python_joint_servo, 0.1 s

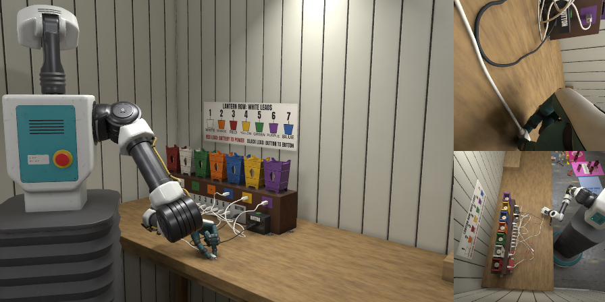R joints -45 25 127 -28 -106 64, 62 -442 14, -58 -28 -77, 42 -91 1, 0, tips 15 36 124, 16 58 126, 6 44 72, -10 40 64, -22 39 58. Torso joints 415. Base. Camera -1166 -266 530, 97 -18 -14, -18 -98 0
arm.servo_j([-0.792, 0.443, 2.211, -0.486, -1.849, 1.122])
arm.gripper.move(0.000)
arm.move_thumb(0.015, 0.036, 0.124)
arm.move_index(0.016, 0.058, 0.126)
arm.move_middle(0.006, 0.044, 0.072)
arm.move_ring(-0.010, 0.040, 0.064)
arm.move_little(-0.022, 0.039, 0.058)
torso.move(0.415)
base.move(0.000, 0.000, 0.000)

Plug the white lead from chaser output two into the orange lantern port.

arm.servo_j([-0.794, 0.442, 2.209, -0.479, -1.846, 1.125])
arm.move_thumb(0.016, 0.049, 0.120)
arm.move_index(0.019, 0.042, 0.120)
arm.move_middle(0.006, 0.044, 0.069)
arm.move_ring(-0.010, 0.040, 0.061)
arm.move_little(-0.021, 0.039, 0.056)
